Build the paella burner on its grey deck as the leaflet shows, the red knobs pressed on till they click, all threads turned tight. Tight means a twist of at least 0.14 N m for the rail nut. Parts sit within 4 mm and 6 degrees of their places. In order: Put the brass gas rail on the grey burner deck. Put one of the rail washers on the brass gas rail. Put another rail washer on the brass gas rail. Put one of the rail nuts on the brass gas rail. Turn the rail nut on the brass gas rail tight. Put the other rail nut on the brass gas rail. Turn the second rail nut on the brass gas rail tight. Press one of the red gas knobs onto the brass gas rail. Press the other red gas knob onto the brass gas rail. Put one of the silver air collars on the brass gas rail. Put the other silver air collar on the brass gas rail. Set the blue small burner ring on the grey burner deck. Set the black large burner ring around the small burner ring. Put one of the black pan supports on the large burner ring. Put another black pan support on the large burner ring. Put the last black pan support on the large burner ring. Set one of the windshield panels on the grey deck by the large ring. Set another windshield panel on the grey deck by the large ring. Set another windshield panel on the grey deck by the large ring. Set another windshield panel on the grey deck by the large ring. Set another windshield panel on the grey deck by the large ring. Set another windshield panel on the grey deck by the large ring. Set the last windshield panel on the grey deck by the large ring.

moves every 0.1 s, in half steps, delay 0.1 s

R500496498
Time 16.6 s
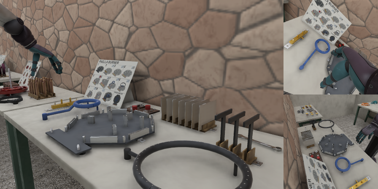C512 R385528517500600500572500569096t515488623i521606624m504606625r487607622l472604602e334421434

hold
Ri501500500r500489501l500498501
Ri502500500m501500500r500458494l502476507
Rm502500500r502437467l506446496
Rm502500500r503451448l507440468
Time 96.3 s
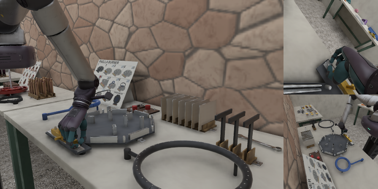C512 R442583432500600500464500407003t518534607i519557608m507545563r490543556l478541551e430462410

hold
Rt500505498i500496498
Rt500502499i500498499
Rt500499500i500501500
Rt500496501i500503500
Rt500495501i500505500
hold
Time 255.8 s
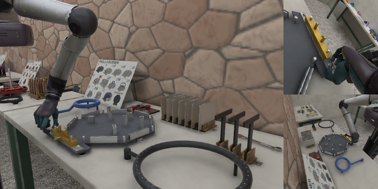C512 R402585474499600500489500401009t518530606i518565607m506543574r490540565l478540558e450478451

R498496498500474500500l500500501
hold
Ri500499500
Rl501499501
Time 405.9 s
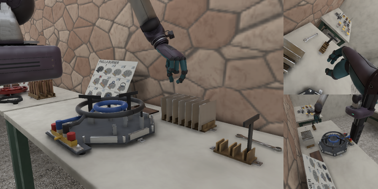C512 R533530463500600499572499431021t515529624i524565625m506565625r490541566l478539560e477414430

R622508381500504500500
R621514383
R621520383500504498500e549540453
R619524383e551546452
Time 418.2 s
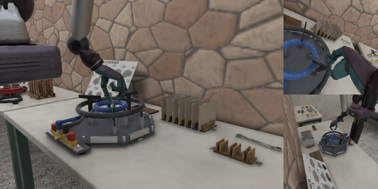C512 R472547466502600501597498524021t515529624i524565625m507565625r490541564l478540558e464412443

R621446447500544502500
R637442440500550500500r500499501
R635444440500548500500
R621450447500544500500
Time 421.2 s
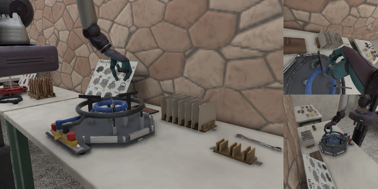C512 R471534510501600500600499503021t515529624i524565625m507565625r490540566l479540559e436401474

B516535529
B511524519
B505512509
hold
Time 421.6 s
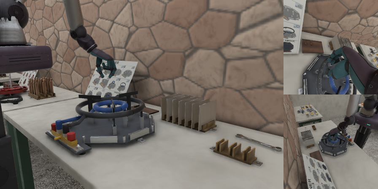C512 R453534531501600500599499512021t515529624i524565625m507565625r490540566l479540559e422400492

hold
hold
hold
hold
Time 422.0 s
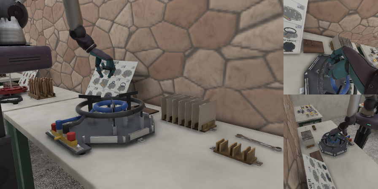C512 R453534531501600500599499512021t515529624i524565625m507565625r490540566l479540559e421400492

hold
hold
R504484498500502500500t500502500i500499500m500497500
R512474497500504500500t500503499m500498499
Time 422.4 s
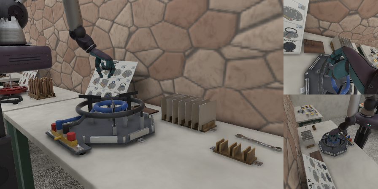C512 R453534531501600500599499512021t515529624i524565625m507565625r490540566l479540559e421400493

R536478494500512500500t501513497i499494499m499494498r500500498l500500499
R565492491500522500500t500503500i500499500m500498500r499500500l500499500
R603506489500534500500t501509498i499496499m500495499r500500499l500500499
R632518488500544500500t500499500i500499500m500499500r500500501l500500501
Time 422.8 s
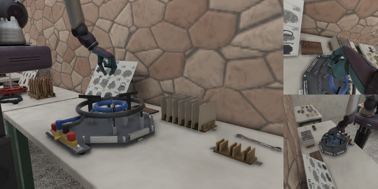C512 R457531531501600500600499507008t516537623i523561625m506560624r490540565l479539559e421400491

R651522484500550500500t499495502i500501501m500503501l500500501
R661526483500554500500i501502501
R665526481502556500500
R665526481502556500500
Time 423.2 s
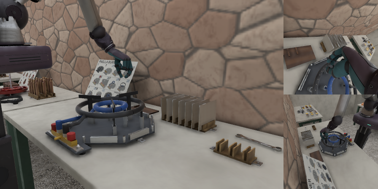C512 R479535530501600500598499482013t515533624i523562625m506561625r490540566l479539560e431406493

R665526483502556500500
R665526483500554500500
R663526483500554500500
R657528482500552500500
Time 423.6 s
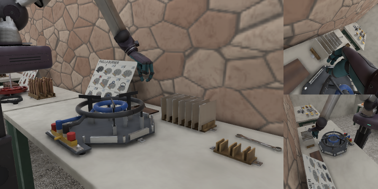C512 R505540527500600500588500453015t515532625i524562625m506562625r490540566l479539560e445419493

R633530484502546500500
R605534487502536500500
R568538493502524500500
R536542494
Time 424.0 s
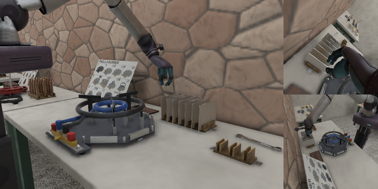C512 R528545525500600500573500432015t515532625i524562625m506562625r490540566l479539560e457436493

R514532499500506498500
hold
hold
hold
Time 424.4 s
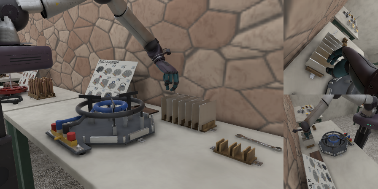C512 R532551525500600500569500428015t515532625i524562625m506562625r490540566l479539560e460445494

hold
hold
R498508498
R496522498
R496538500
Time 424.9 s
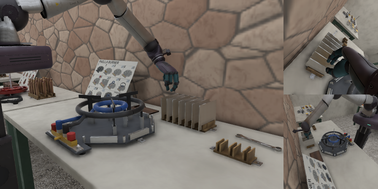C512 R532551525500600500569500428015t515532625i524562625m506562625r490540566l479539560e460445495

R496546500
R498544500
R498536498
R498522498
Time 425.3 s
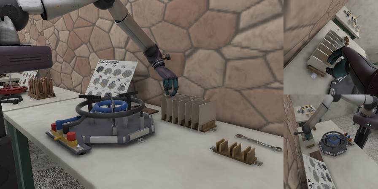C512 R532558525500600500569500428015t515532625i524562625m506562625r490540566l479539560e461450496

hold
hold
hold
hold
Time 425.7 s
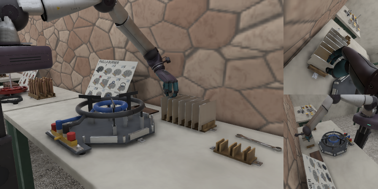C512 R532561525500600500569500428015t515532625i524562625m506562625r490540566l479539560e461452496

Rt500507500i500495500m500495500
hold
Rt500507500i500495500m500494500
Rt500506499i500495500m500495500
R498494498i500495500m500495500
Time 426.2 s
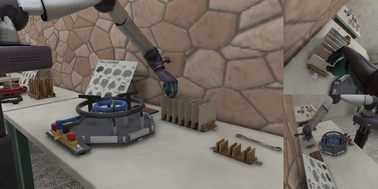C512 R532561525500600500569500428004t515539625i524557625m506557626r490540566l479539560e461452496

R498478498t500502500i500494500m500499500
R498458498t501508498i499497499m500497498l500500499
R500428498t502516494i498495497m499494496r500500497l500500497e489450493
R498400498t502521492i497493496m499492496l501500497e485432488
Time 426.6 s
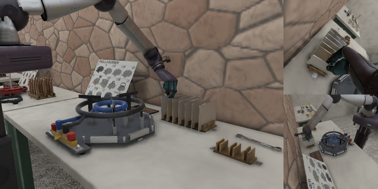C512 R532559525500600500569500428000t515539625i525554627m507555626r490540566l479539559e461451496

R489374489500504500500t502519492m499492496r500500497e478410480
R477358476500506500500t502518493i498491496m499491496r500500497l501501498e473394469
R454362448500514500500l501500498e460378460
R430374421498522500500r500500497l500500498
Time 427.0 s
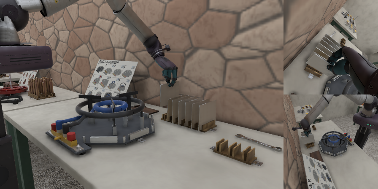C512 R531542524500600500568500427000t515542624i524555626m506555625r490540562l479540556e458438493

R409394397498528498500r500500497l500500498
R398408384498532498500
R393420376496534498500r500501498l500501498
R391428375496536500500
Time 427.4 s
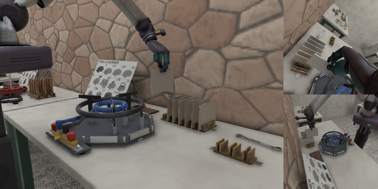C512 R519525510501600500558499419000t515542624i524555625m505555626r491540559l479540553e449417485

R388438371496536500500
R386446367496538500500r499501499l500501499
R382458365496538500500
R381470363496538500500
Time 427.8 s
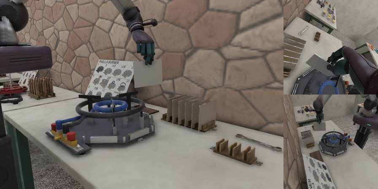C512 R502515491502600498542497409000t515542624i524555625m505555626r490541557l479541552e438402475

R381484363496538500500r500501499
R381498363496538500500
R384516367496538500500
R391536375496536500500
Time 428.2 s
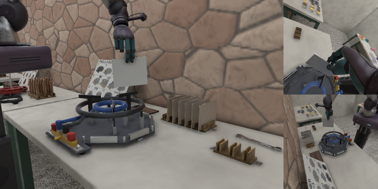C512 R484511470502600496523495403000t515542624i524555625m505555626r490542556l478542551e427393467

R402562389496532500500
R418586406496528500500
R436606428496520500500e574544533
R454618448498514500500
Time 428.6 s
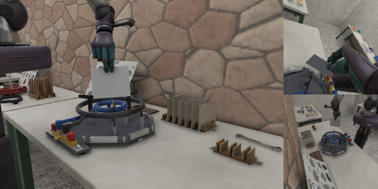C512 R468520451501600494505494400000t515542624i524555625m505555626r490542556l478542551e426393464

R470624467498510500500
R482622482
R489604489
R493580495
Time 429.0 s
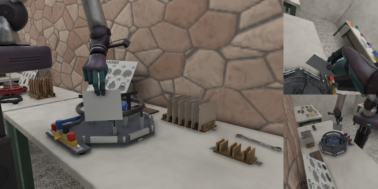C512 R463539445500600492498492400000t515542624i524555625m505555626r490542556l478542551e442404472

R496548496
hold
hold
hold
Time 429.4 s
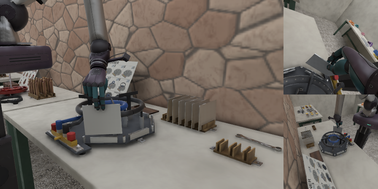C512 R462550444500600492497492400000t515542624i524555625m505555626r490542556l478542551e449413477

R498498498
hold
hold
R498498502502500502500
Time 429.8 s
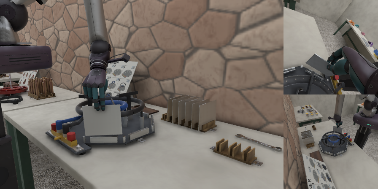C512 R462550444500600492498492400000t515542624i524555625m505555626r490542556l478542551e450414477

R499502506502498504500t501517493i498490496m500491495r500501500
R499504512502498504500
R500506516503498506500
R499506514503498506500
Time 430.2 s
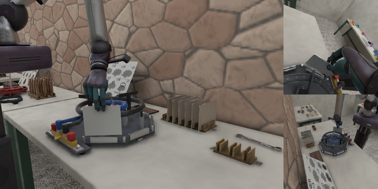C512 R462551445499600493498493400000t514542624i524554625m506554625r490543556l478542551e450414477

R501504512
R501504506
R498504502
R498508500
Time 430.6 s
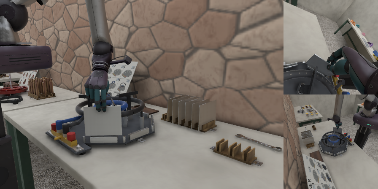C512 R462552447496600494499494400000t514541624i524554625m506554625r490543556l478542551e451415476

R498510498
R498514498
R498516498
R498518500
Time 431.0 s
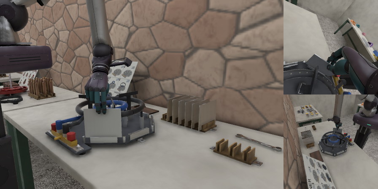C512 R462555447496600494499494400000t514541624i524554625m506554625r490543556l478542551e452417477

R498520500
R500518498
R500514498
hold
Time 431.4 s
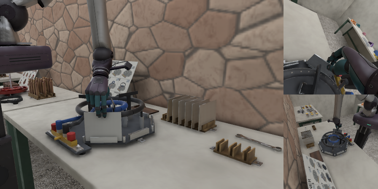C512 R462558448496600494499494400000t514541624i524554625m506554625r490543556l478542551e454420479

R498502498
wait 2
R498498498t501513495i498493497m500494497
Rt500505499i499498499m500498499
Rt500499500i500501500m500501500
Rt500497500i500503500m500503500
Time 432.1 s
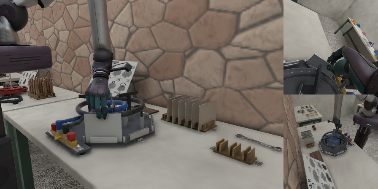C512 R462559448496600494499494400000t514541625i524555625m506555625r490543556l478542551e455421479

Rt500495500i500505500m500505500
Rt500491499i500508500m500508500r500499502l500499501
Rt501493500i500504500m500504500r500498506l500498505
Rt501496500r500499505l500499504
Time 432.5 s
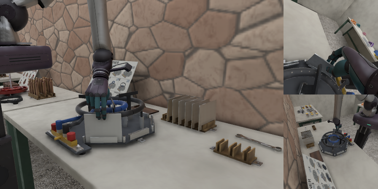C512 R462559448496600494499494400013t514534624i524562625m506562625r490542558l478541552e455421479

R498494498
R498478498r500500502l500500502
R498458498r500500502
R500430500r500500502
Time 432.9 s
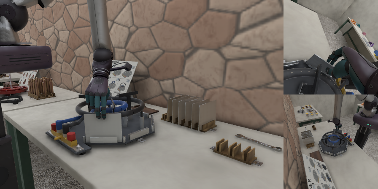C512 R462558448496600494499494400016t515531625i524562625m506562625r490541562l478540556e455421479

R505414506502498500500r500500502l501500502
R523416524502492500500r500500502
R547430543502486500500
R576452571502478500500r500499501l500499501
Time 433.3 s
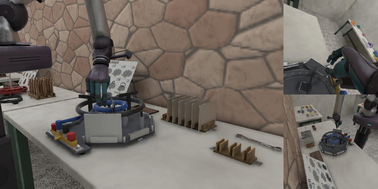C512 R464546449497600495501495400016t515531625i524562625m506562625r490541565l479540559e448410474

R600470592502472500500
R614482607502466500500
R620488612502464498500e513526531
R620488614504464498500e517530532
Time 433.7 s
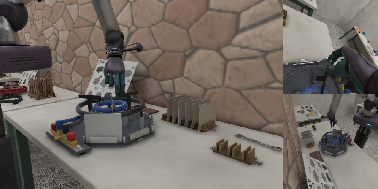C512 R479541464497600495516496401016t515531625i524562625m506562625r490540566l478539559e446408474

R621488616504464498500
R620486614504464498500
R622488614504462498500
R622488614504464498500
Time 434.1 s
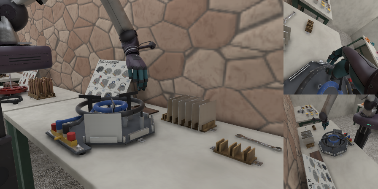C512 R499540482499600497535497407016t515531625i524562625m506562625r490540566l478539559e449414479

R622488614504464500500
R622488614504464500500
R620488612504464500500
R616494609504464498500
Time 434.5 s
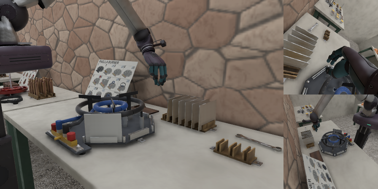C512 R519539500499600498553499415016t515531625i524562625m506562625r490540566l478539559e454422482

R607504602504468498500
R585532580504474498500
R560556556504482498500e524590534
R533568531502488498500
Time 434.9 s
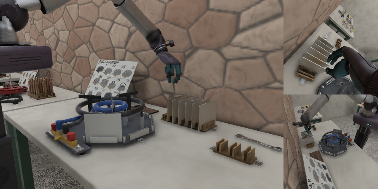C512 R535541516499600499566500425016t515531625i524562625m506562625r490540566l478539559e460435487

R516562514
R505540506
R500520502
hold
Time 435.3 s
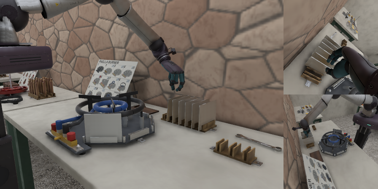C512 R538550519499600500569500428016t515531625i524562625m506562625r490540566l478539559e462445490

R498500498
hold
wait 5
R500506496
R503520492500502500500
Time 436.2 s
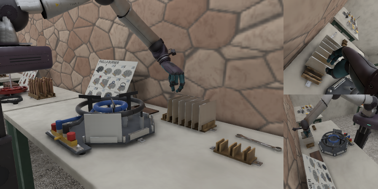C512 R538551519500600500569500428016t515531625i524562625m506562625r490540566l478539559e463446490

R505538491
R505548491
R501546494
R500538496
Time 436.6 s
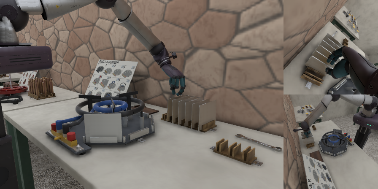C512 R539556518500600500569500427016t515531625i524562625m506562625r490540566l478539559e464450491

hold
R498512498
hold
hold
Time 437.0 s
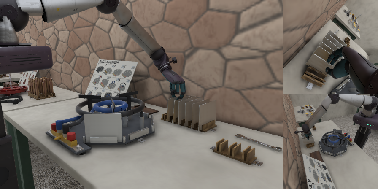C512 R539561517500600500569500427015t515531625i524562625m506561625r490540566l478539559e464454491

Rm501501500
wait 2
Rt500506500i500495500m500496500
hold
Rt500506500i499495500m500495500
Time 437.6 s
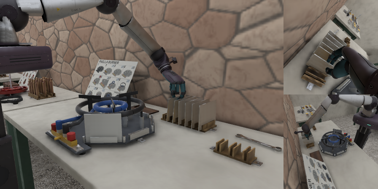C512 R540561517500600500569500427013t515533625i524561625m507560625r490540566l478539559e464455491

Rt500505500i499495500m500495500
Rt500505500i500495500m500495500
Rt500505500i500495500m500495500
Rt500506498i500498499m499499499
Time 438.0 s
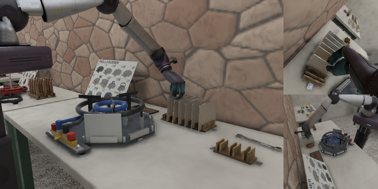C512 R540561517500600500569500427001t515539625i524554626m507554625r490540566l478539559e464455491

Rt501513495i498496498m499497497r500500498l501501498
Rt502519492i498493496m499494495r500500497
Ri498492496m499492496r500500497l501501497
R498492498i498491496m499491496r500500497
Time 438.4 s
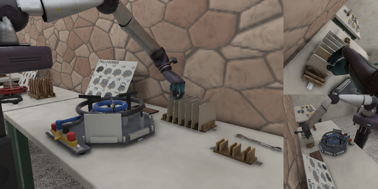C512 R540561517500600500569500427000t515541624i524554626m506555625r490540564l479540558e464455491

R498480498r500500497l500500498
R498462498r500500497l500500498
R494448499500496500500r500500497l500500498
R487436495500490500500
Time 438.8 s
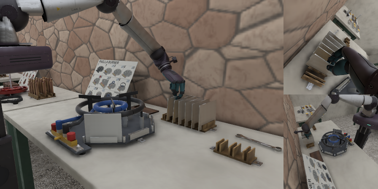C512 R540559517500600500569500427000t515541624i523554625m505554625r490540560l479540555e464453491

R471426491500472500500r500501497l500501498
R454416485500454500500e467376469
R435404477500434498500
R421392472500420498500r499501499l500501499
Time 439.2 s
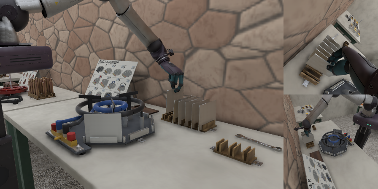C512 R537549516500600500577500436000t515541624i523554625m505554625r490541557l479541552e462440488

R412386469500414498500
R408386469500412500500
R415396471498418500500r500502499l500500499
R425412476500428500500
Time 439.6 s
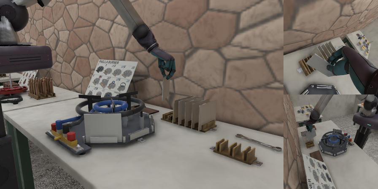C512 R525532512502600500597498475000t515541624i523554625m505554625r490542556l478542552e451415478

R446438481500448500500
R463464488500466500500
R479482492500480500500
hold
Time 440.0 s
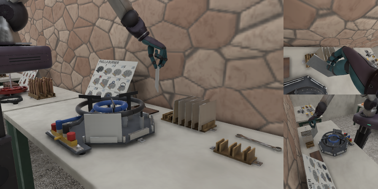C512 R515521509502600500600498508000t515541624i523554625m505554625r490543556l478542551e441403469

hold
Rt501516494i498490497
hold
hold
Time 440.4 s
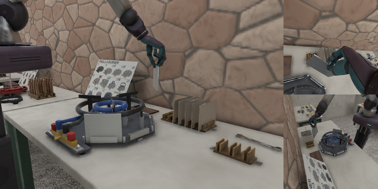C512 R514521509502600500599498512000t515541624i523554625m505554625r490543556l478542551e440402468

hold
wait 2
B500499500
B497494504
B492485510
